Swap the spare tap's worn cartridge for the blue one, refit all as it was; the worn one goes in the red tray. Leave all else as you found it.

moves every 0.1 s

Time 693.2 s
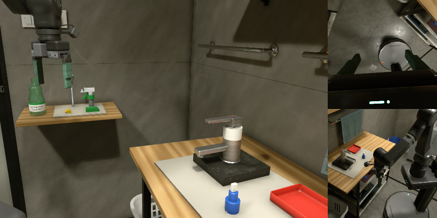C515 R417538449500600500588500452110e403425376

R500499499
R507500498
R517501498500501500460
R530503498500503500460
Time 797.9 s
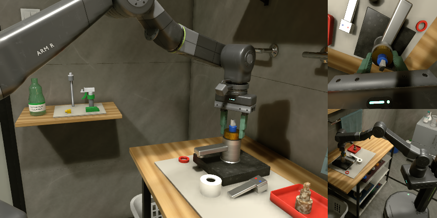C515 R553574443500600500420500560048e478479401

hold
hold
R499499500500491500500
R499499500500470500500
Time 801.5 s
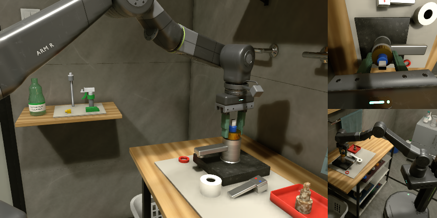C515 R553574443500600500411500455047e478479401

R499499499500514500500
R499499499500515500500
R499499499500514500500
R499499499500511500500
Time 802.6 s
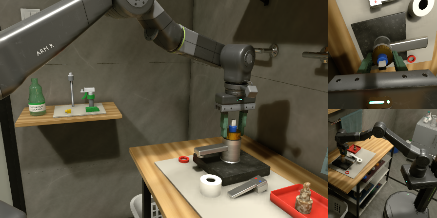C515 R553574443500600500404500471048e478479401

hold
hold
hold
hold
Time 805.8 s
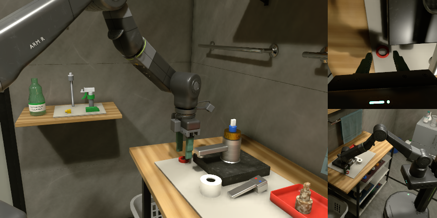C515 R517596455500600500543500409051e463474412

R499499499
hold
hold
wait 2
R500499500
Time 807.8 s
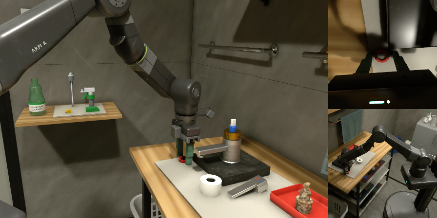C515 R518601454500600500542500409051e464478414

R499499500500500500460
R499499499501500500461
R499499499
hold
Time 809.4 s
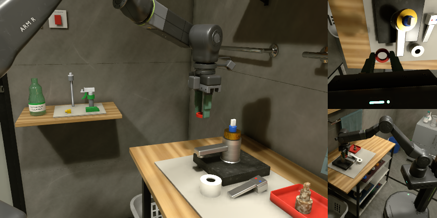C515 R532559450499600501542501409035e463461401

R539476486
R540490486
R537503487
R525515491
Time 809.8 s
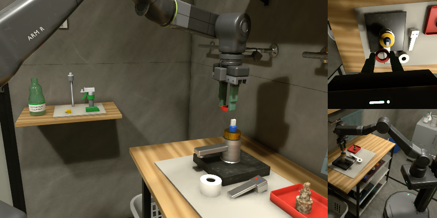C515 R549554444499600501542501409035e473469398

R511522495
R503523498
R500518499
R498510500
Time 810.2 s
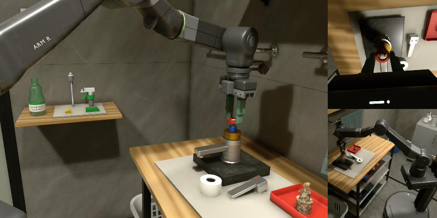C515 R553563443499600501542501409035e476474399

R498502500
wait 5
R498499500
hold
hold
hold
R498499499
R499501499
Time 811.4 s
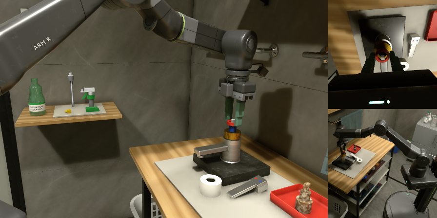C515 R552564443499600501542501409035e476474399

R499502500
R499504500
R499504500
R499504499
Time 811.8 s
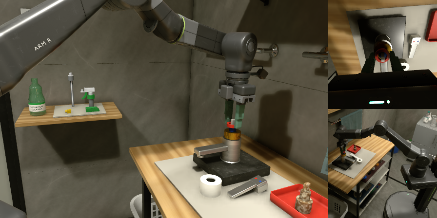C515 R553566443499600501542501409035e477475400

R498504499
R498504499
R499504500
R499504500
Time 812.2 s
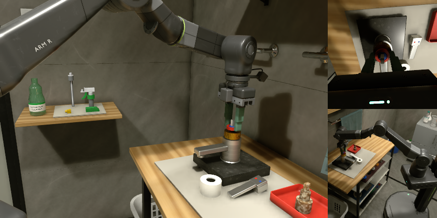C515 R552568443499600501542501409035e477476400

R499504500
R498504499
R498504499
R498506499
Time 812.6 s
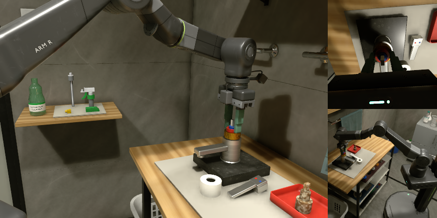C515 R552569443500600501542501409035e477477400

R499507500
R499499500500500500500
hold
hold
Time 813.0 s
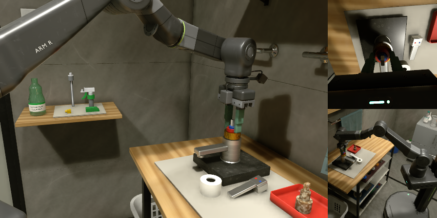C515 R553569443500600500542501409035e477477400

hold
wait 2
R498499499500500500516
hold
hold
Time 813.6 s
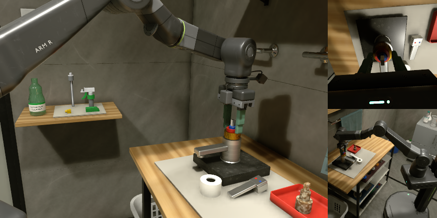C515 R552570443500600500542501409051e477477400

hold
hold
hold
R499488500
R499476499
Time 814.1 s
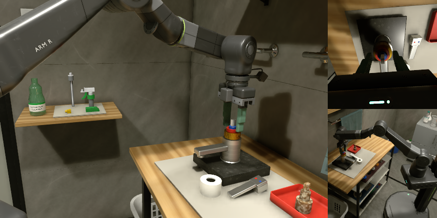C515 R553566443500600501542501409051e477476400

R497470497
R495472494500500500520
R489489484
R482508473
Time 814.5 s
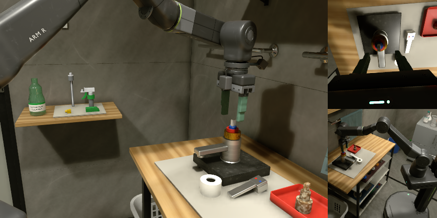C515 R549559438500600501542501409070e474468397

R478522466
R477529464500501500500
R477533465
R478534465
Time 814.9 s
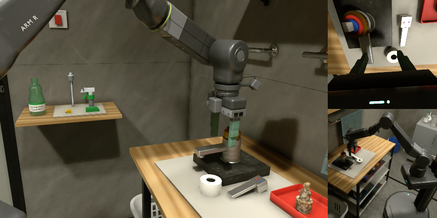C515 R540573422499600501541501409071e472460391

R478534466499501500500
R479534469
R484529476
R489522483
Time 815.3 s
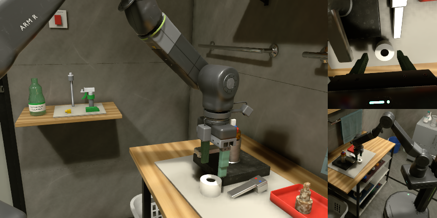C515 R533587410499600500540500409071e473460388

R494512491
hold
hold
hold
R499505500
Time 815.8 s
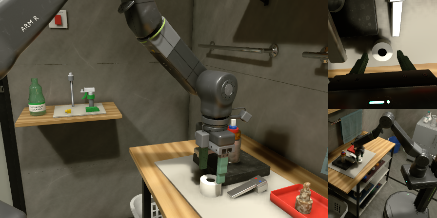C515 R532589409499600500540500409071e474461388

R499513500
R498517500
R498517500
R499514500
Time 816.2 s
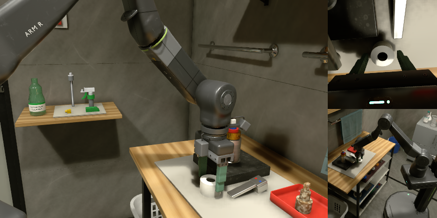C515 R532596409499600500540500409071e476465390

R499511499
R499507500
R499504500
R499502500
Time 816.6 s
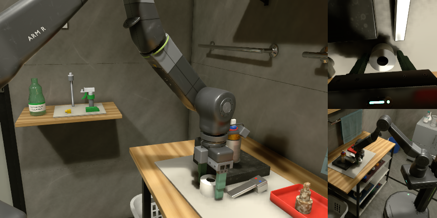C515 R532599409499600500540500409071e478468391

hold
hold
R499499499501500499460
R499499499501500499460
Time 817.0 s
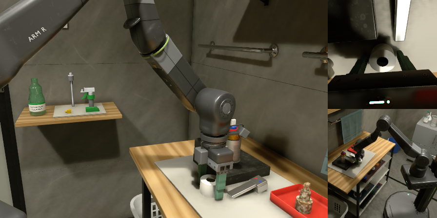C515 R532600409500600500541500409071e478468391

R499499500500500500460
R499499500
hold
R499499500500500500490
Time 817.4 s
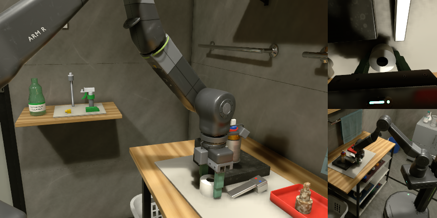C515 R532600409500600500540500409055e478468391

R499499500500500500490
R499499500500500500490
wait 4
R499488499
R500475501
R502463505
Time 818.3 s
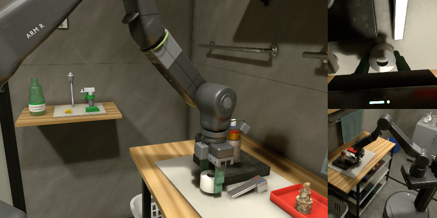C515 R532595409500600500540501409055e476464389

R505455510
R509452515
R511453520
R514456525
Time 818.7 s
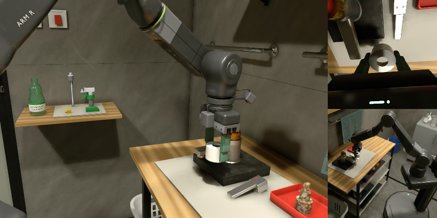C515 R536575416500600500541500409055e470457387

R516458528
R518463531
R520466533
R521472536
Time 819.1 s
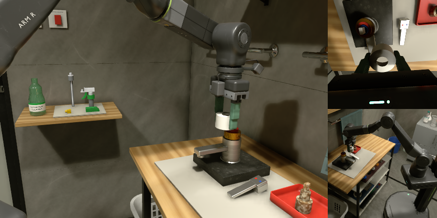C515 R544558429499600500540500409055e470459391

R521480536
R517497529
R511512519
R505520509
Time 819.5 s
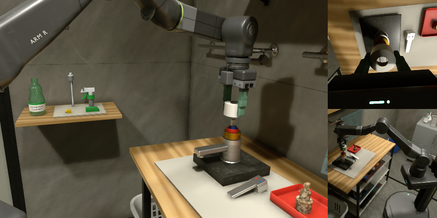C515 R552557442499600500540500409055e475471398

R501522502
R499521499
R498518499
R498510499
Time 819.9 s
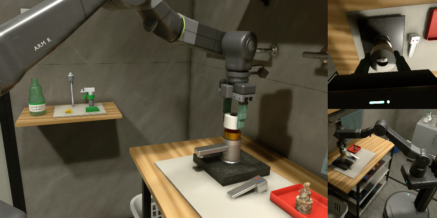C515 R552566443499600500540500409055e477475400

R499502500
hold
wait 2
R499500499
R498502499
